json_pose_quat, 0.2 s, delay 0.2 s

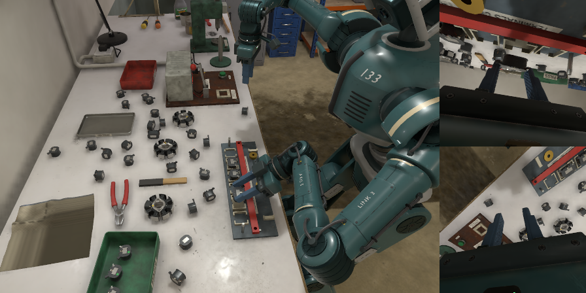R 338 -263 1036, 0 0 -100, 43 90 0, 35. L 405 72 862, 79 0 -61, 1 100 1, 43. Base. Camera 504 659 1568, -6 -74 -67, -100 8 -1
{"right": {"position": [0.338, -0.263, 1.036], "rotation": [0.001, -0.220, -0.976, 0.001], "gripper": 0.035}, "left": {"position": [0.405, 0.072, 0.862], "rotation": [0.441, 0.006, 0.897, 0.004], "gripper": 0.043}, "base": [0.000, 0.000, 0.000]}

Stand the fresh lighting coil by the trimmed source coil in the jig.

{"right": {"position": [0.338, -0.263, 1.037]}, "left": {"position": [0.404, 0.073, 0.854], "rotation": [0.445, 0.006, 0.895, 0.004], "gripper": 0.034}}
